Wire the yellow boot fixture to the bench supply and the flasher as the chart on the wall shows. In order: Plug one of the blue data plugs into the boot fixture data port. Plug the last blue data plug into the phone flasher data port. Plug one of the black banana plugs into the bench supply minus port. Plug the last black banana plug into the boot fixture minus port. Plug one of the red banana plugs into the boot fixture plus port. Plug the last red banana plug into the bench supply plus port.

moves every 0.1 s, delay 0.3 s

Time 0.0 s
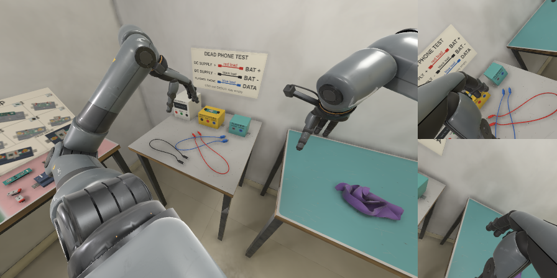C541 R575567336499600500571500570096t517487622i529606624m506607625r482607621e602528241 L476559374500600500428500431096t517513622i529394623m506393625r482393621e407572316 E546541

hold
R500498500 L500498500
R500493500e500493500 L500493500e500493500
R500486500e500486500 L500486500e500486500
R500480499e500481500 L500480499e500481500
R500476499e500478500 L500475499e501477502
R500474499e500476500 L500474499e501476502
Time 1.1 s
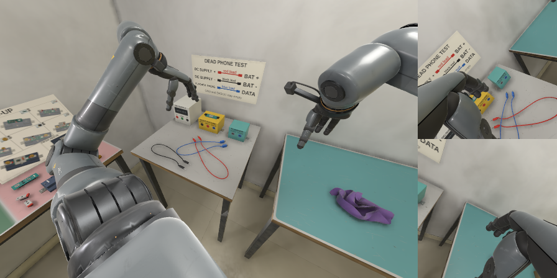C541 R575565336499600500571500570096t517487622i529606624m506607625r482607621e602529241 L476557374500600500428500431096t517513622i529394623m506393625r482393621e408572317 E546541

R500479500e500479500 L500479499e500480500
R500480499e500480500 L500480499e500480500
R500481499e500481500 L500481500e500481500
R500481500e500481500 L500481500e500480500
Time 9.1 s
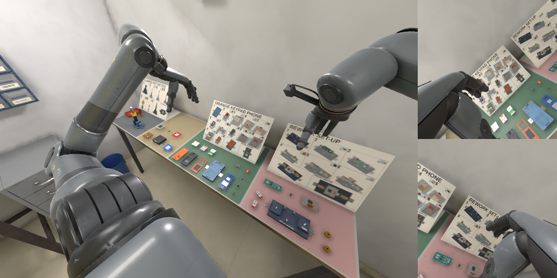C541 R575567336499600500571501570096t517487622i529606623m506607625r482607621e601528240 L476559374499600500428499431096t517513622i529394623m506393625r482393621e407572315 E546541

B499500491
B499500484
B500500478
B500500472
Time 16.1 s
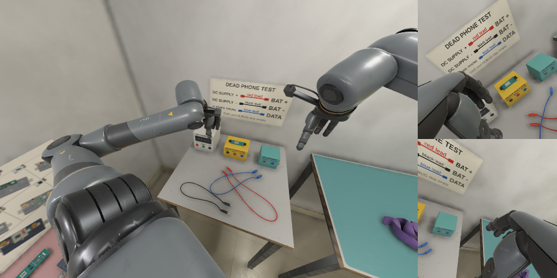C541 R575567336499600500571500570096t517487622i529606623m506607625r482607621e602528241 L509593370510600499464502407039t517482624i526427625m506426625r487460567e411564322 E546541

L523526500501489497500t500499500i500501500m500503500e526523520
L529531499501488496500t500495499i500503499m500502499e532559517
L535537496500486496500t501484496i499507498m500507498r500500498
L538541495501485497500t500499500i500499500m500500501r500500501
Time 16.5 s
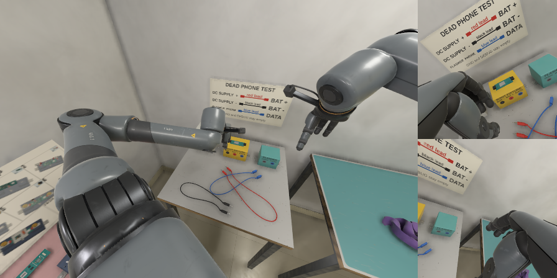C541 R575567336499600500571500570096t517487622i529606623m506607625r482607621e602528241 L522607369513599502482505402023t517474623i525435624m506433624r487460567e421560333 E546541

L541541494502485497500m500498501r500500501
L541541493502486497500r500500501
L539541493502486496500
L537540494502486496500
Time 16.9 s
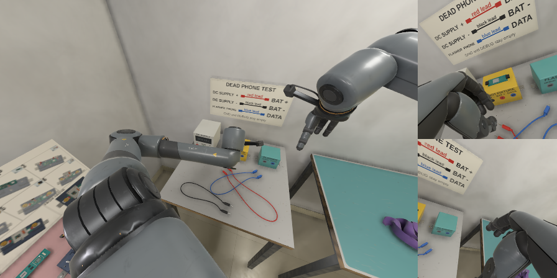C541 R575567336499600500571500570096t517487622i529606623m506607625r482607621e602528240 L538624368518598507504506400014t517467622i525437624m506436624r487460566e442585337 E546541

L534536495502486497500t500501500e546523490
L529532496501488498500e540516490
L526528497501490498500e535513489
L521522497502492498500e528509489
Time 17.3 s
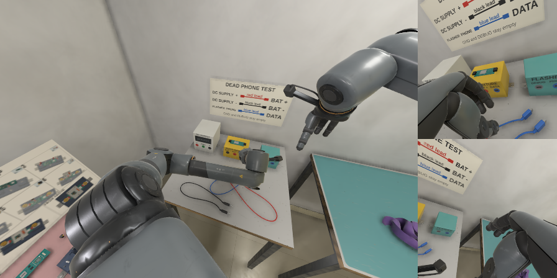C541 R575567336499600500571500570096t517487622i529606623m506607625r482607621e602528240 L555641365521597514526508404022t517472623i525434624m506433625r487460567e463599333 E546541

L516517497502493498500
L508509498
hold
hold
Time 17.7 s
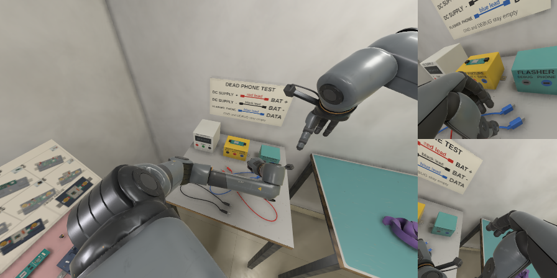C541 R575567336499600500571500570096t517487622i529606623m506607625r482607621e602528240 L566652364521596519540510409023t517473623i525434624m506433625r487460567e477604329 E546541

L504510505
L509520508
L510524507500501499500
L508524506
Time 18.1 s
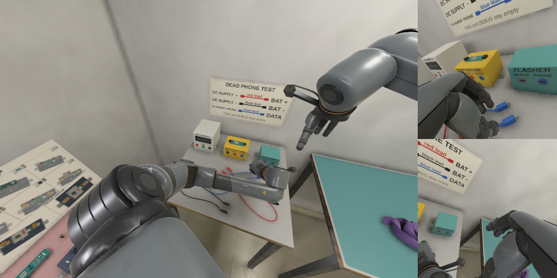C541 R575567336499600500571500570096t517487622i529606623m506607625r482607621e602528240 L567654364521596520542510410023t517473623i525434624m506433625r487460567e479604328 E546541

L505520504
L503516502
L501512502500500500500
L501508501
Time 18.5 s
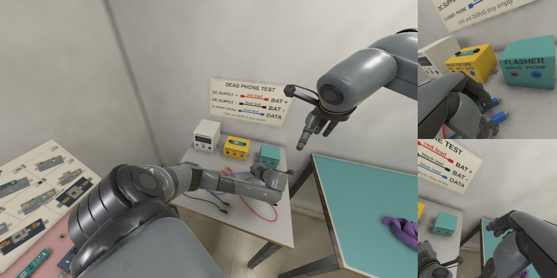C541 R575567336499600500571500570096t517487622i529606623m506607625r482607621e602528240 L571664367522596520541509409023t517473623i525434624m506433625r487460567e482605326 E546541

hold
hold
hold
L500501501t500499500i500502500m500503500
